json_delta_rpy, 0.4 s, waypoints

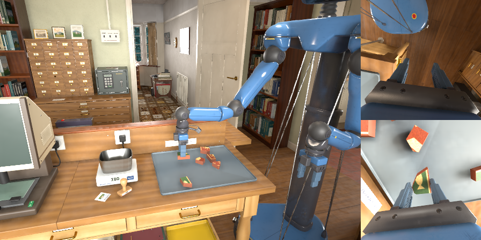R 624 -289 73, 0 0 -100, 33 94 0, 46. L 289 209 93, 1 0 -100, 19 98 0, 60. Base. Camera 1146 637 642, -45 -82 -34, -88 48 0

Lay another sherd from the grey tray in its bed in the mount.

{"right": {"position": {"x": -126.4, "y": 13.4, "z": 20.6}, "rotation": {"roll": -0.2, "pitch": -0.5, "yaw": 25.4}, "grip": 0.39}, "left": {"position": {"x": 60.7, "y": -120.0, "z": 0.0}, "rotation": {"roll": -0.9, "pitch": -1.3, "yaw": -1.9}}, "base": {"forward": 0.1, "left": 0.0, "turn_left": 0.0}}
